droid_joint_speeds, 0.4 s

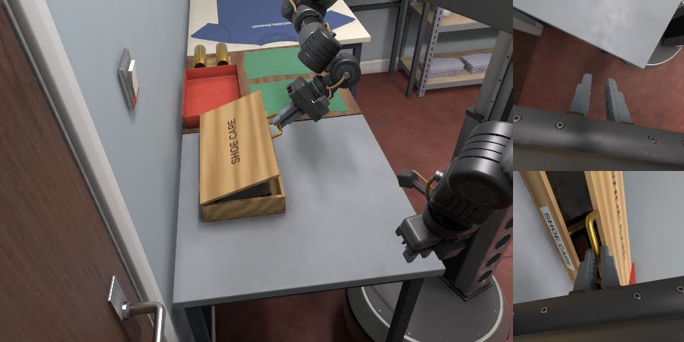R joints 29 39 -70 120 -72 -102 73, 426 -281 939, 73 -29 -62, 58 -23 78, 8. L joints 74 41 -107 109 -55 -11 53, 424 210 944, -5 -25 -97, -99 17 0, 20. Torso joints 915. Camera 851 500 1553, -31 -69 -66, -89 46 -6

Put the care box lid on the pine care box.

[0.42, -0.17, -0.94, -0.36, -0.01, 0.03, 0.76, 1.00, 0.00, 0.00, 0.00, 0.00, 0.00, -0.01, 0.01, 0.82, 0.001]
